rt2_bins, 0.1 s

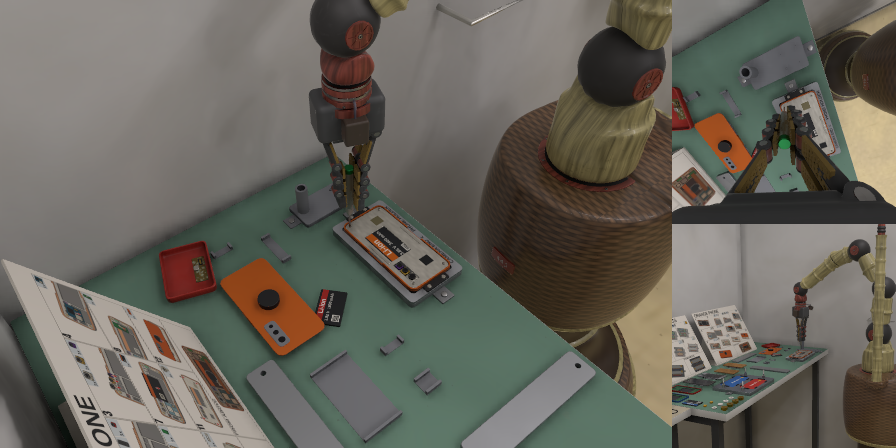R 511 -57 945, 1 -1 -100, -97 26 -1, 10. Base. Camera 843 512 1567, -33 -61 -72, -86 51 -4

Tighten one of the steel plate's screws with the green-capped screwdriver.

0 128 128 128 128 128 83 255 128 128 128
